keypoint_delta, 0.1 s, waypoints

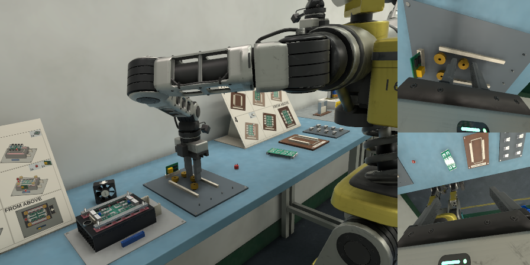R 393 66 1056, 0 100 0, 75 0 66, 110. L -46 398 868, 0 100 0, 65 0 -76, 31. Base. Camera 428, -2 28 96, 100 7 0

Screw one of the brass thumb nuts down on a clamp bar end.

R500500500 L500502499500500502500500502 B500500500
